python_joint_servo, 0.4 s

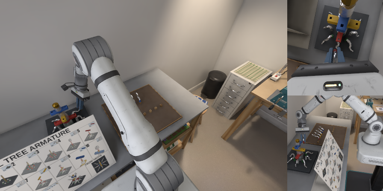R joints -3 47 87 28 57 58, 640 120 136, -13 39 -91, 95 31 -1, 13. Torso joints 529. Base. Camera -10 104 781, 57 -39 -72, -57 -82 0
arm.servo_j([-0.054, 0.812, 1.517, 0.493, 0.994, 1.006])
arm.gripper.move(0.013)
torso.move(0.529)
base.move(0.000, 0.000, 0.000)

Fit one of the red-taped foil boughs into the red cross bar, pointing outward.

arm.servo_j([-0.093, 0.793, 1.566, 0.563, 0.878, 1.181])
arm.gripper.move(0.012)
